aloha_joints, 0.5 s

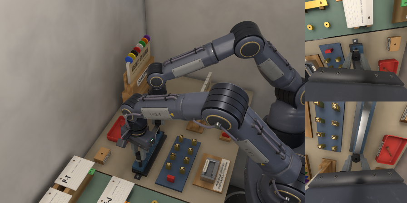R joints -43 55 -32 72 8 65 95, 535 -1 100, 0 0 -100, 98 22 0, 25. L joints -11 40 -5 80 -19 63 -90, 545 175 101, 0 0 -100, 96 -28 0, 25. Torso joints 460. Base. Camera 247 808 962, 27 -70 -66, -94 -33 -3
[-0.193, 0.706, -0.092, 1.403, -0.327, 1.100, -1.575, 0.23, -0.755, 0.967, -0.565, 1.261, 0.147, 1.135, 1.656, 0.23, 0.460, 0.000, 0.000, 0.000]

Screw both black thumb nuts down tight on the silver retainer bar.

[-0.020, 0.710, 0.181, 1.404, -0.512, 1.148, -2.671, 0.00, -0.883, 1.056, -0.835, 1.266, 0.406, 1.172, 2.716, 0.00, 0.460, 0.000, 0.000, 0.000]
